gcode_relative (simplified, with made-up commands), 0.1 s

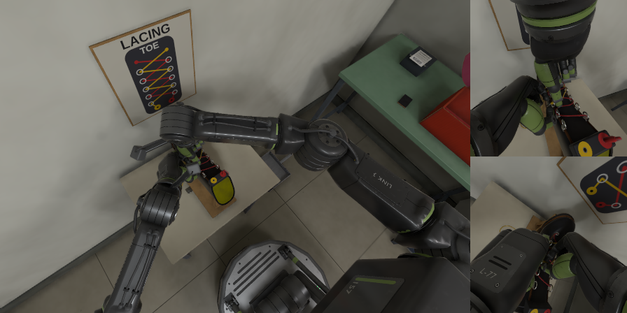R 556 21 183, -46 -13 -88, 88 -23 -43, 0, tips 16 38 125, 16 54 125, 6 44 69, -10 41 61, -21 40 55. L 554 38 161, -5 -60 -80, -100 2 4, 5, tips 18 -32 106, 18 -62 108, 6 -44 74, -10 -40 66, -21 -39 59. Base. Camera 314 154 800, 27 -34 -90, -62 -78 11

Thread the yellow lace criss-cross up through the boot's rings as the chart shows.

T2 G91 G1 X-0.7 Y0.0 Z0.5 A0.2 B0.0 C0.0 S5.6
